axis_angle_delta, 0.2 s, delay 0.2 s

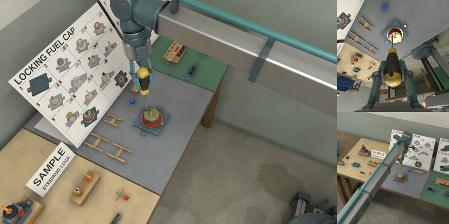R 807 -398 211, -12 30 -94, -93 -37 0, 32. Base. Camera 748 157 828, -2 -58 -81, -100 2 1

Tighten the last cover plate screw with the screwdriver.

position: 0.3 0.1 -0.7; rotation: -0.01 0.01 -1.00 28.7; gripper: 2.0
